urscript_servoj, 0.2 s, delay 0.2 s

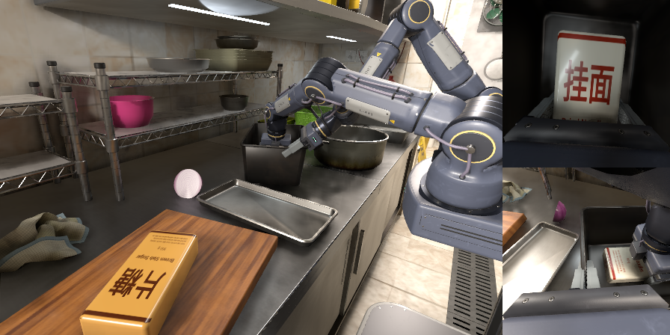R joints -40 54 -6 106 -139 26 135, 539 105 125, 70 31 -64, 47 -88 8, 3. L joints -7 78 23 48 -38 54 -30, 660 -31 25, 12 -23 -97, -88 -47 0, 100. Torso joints 533. Camera 106 904 406, 55 -76 -35, -81 -59 2
servoj([-0.6927, 0.9463, -0.1133, 1.8452, -2.4217, 0.4487, 2.3492]) # right
rq_move(248) # right
servoj([-0.1206, 1.3689, 0.3959, 0.8347, -0.6651, 0.9512, -0.5251]) # left
rq_move(23) # left
set_torso([0.533])

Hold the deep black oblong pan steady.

servoj([-0.6955, 0.9456, -0.1170, 1.8435, -2.4164, 0.4413, 2.3438]) # right
rq_move(255) # right
servoj([-0.1204, 1.3692, 0.3978, 0.8318, -0.6632, 0.9555, -0.5279]) # left
rq_move(0) # left
